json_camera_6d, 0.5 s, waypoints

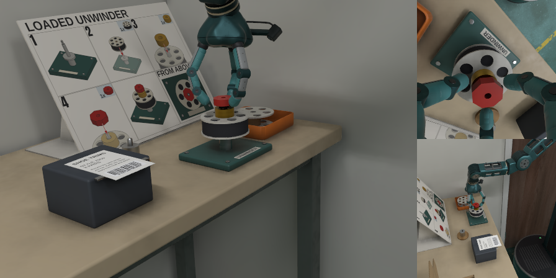R 27 -77 1007, -3 99 13, -45 10 -89, 49, tips 0 -33 152, 28 16 152, -28 16 152. Base. Camera 346, -5 -95 -30
{"arm": {"position": [0.027, -0.077, 1.007], "rotation": [0.895, 0.079, -0.439, -0.446, 0.102, -0.889], "gripper": 0.049, "thumb": [0.000, -0.033, 0.152], "index": [0.028, 0.016, 0.152], "middle": [-0.028, 0.016, 0.152]}, "base": [0.000, 0.000, 0.000]}

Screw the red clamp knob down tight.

{"arm": {"position": [0.027, -0.076, 1.006], "rotation": [0.975, -0.115, 0.189, 0.201, 0.100, -0.975], "gripper": 0.049, "thumb": [0.000, -0.033, 0.152], "index": [0.028, 0.016, 0.152], "middle": [-0.029, 0.016, 0.152]}, "base": [0.000, 0.000, 0.000]}
